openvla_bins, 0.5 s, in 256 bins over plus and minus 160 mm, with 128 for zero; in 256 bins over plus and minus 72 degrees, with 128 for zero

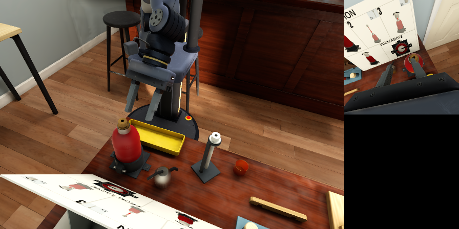R -84 -7 512, -32 94 13, -89 -35 29, 51. Camera 590, 4 -70 -71

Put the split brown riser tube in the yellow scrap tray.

110 108 142 108 120 134 118
